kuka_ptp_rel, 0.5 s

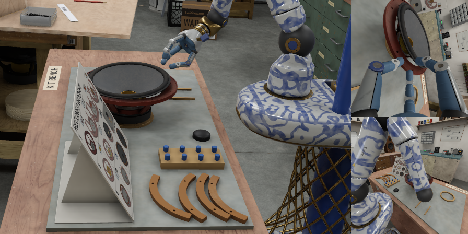R joints 30 28 -22 135 88 73 -102, 447 -113 169, 72 53 -45, 70 -53 48, 28, tips 0 -22 147, 19 11 146, -19 11 146. Torso joints 579. Base. Camera 660 1609 796, -13 -89 -43, -99 11 7

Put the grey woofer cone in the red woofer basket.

PTP_REL {A1 -12.16, A2 -11.90, A3 0.52, A4 -4.16, A5 -8.95, A6 -17.20, A7 23.74}
GRIP(62.9)
SET_thumb({thumb_x 0.0, thumb_y -20.0, thumb_z 0.0})
SET_index({index_x 17.2, index_y 10.1, index_z -0.1})
SET_middle({middle_x -17.7, middle_y 9.8, middle_z -0.7})
